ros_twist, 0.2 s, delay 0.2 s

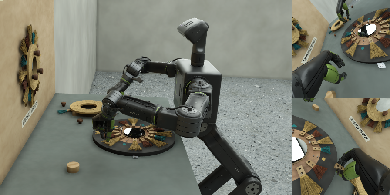R 399 -107 930, 0 0 -100, 89 46 0, 11, tips 15 33 124, 23 59 125, 6 60 125, -10 42 56, -22 42 51. L 430 279 943, 0 0 -100, -38 93 0, 20, tips 15 -29 124, 24 -64 125, 6 -65 125, -10 -41 66, -21 -39 59. Base. Camera 382 1677 1580, -7 -95 -31, -100 6 6

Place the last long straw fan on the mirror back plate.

right_twist: {linear: {x: -0.045, y: 0.145, z: -0.045}, angular: {x: 0.01, y: 0.00, z: 0.48}}
right_gripper: {position: 0.000}
right_thumb: {thumb_x: 0.000, thumb_y: 0.000, thumb_z: 0.000}
right_index: {index_x: 0.000, index_y: 0.000, index_z: 0.000}
right_middle: {middle_x: 0.000, middle_y: 0.000, middle_z: 0.000}
right_ring: {ring_x: 0.000, ring_y: 0.000, ring_z: 0.000}
right_little: {little_x: 0.000, little_y: 0.000, little_z: 0.000}
left_twist: {linear: {x: 0.000, y: 0.003, z: -0.001}, angular: {x: 0.00, y: 0.00, z: 0.00}}
left_gripper: {position: 0.020}
left_thumb: {thumb_x: 0.000, thumb_y: 0.000, thumb_z: 0.000}
left_index: {index_x: 0.000, index_y: 0.000, index_z: 0.000}
left_middle: {middle_x: 0.000, middle_y: 0.000, middle_z: 0.000}
left_ring: {ring_x: 0.000, ring_y: 0.000, ring_z: 0.000}
left_little: {little_x: 0.000, little_y: 0.000, little_z: 0.000}
cmd_vel: {linear: {x: 0.000, y: 0.000}, angular: {z: 0.00}}
